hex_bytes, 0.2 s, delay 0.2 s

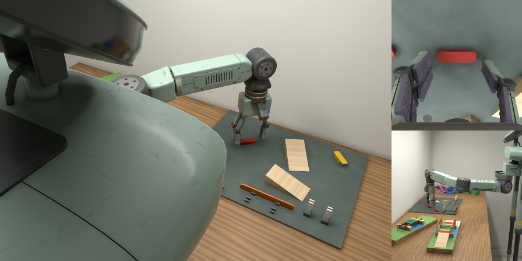R 182 649 853, 0 100 0, 98 0 20, 72. Base. Camera 693, 1 60 80, 100 -2 0

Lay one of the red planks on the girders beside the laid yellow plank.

7FF802825800800800666800800800
